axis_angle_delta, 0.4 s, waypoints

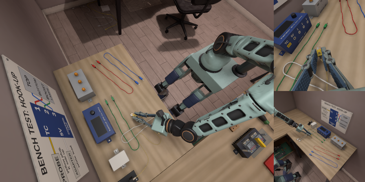R 573 28 69, 44 -66 -61, -83 -55 0, 15. Camera 682 101 744, -26 -28 -93, -84 54 7

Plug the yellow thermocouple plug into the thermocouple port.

position: 1.5 -0.4 0.2; rotation: 0.00 0.00 1.00 17.1; gripper: 0.8
